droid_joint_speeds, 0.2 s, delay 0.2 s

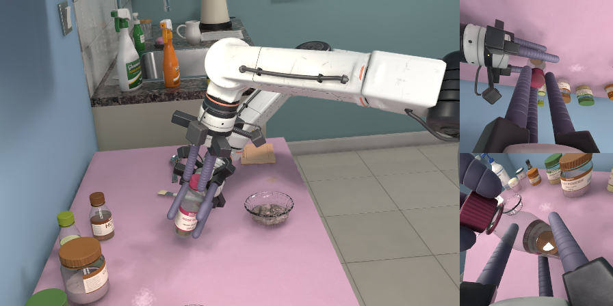R joints 100 67 68 103 -22 -17 96, 721 -202 81, 61 72 -35, 79 -51 34, 61. L joints 116 -6 72 58 92 82 -144, 694 -206 168, 27 -21 -94, 5 98 -21, 29. Torso joints 566. Camera 907 662 615, -28 -87 -40, -94 33 -6

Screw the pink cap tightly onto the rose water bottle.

[0.00, 0.00, 0.00, 0.00, 0.00, 0.00, 0.00, 0.55, 0.00, 0.00, 0.00, 0.00, 0.00, 0.00, 0.00, 0.83, 0.000]
